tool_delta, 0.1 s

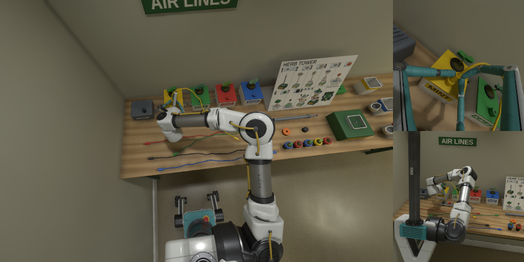R -139 739 495, -11 41 90, 96 -18 20, 9, tips 0 -13 167, 8 8 164, -2 9 166. Base. Camera 848, 0 93 36, 100 0 0

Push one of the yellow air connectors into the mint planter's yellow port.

R500500500500499500516t500492500i510503503m485504501 B500500500
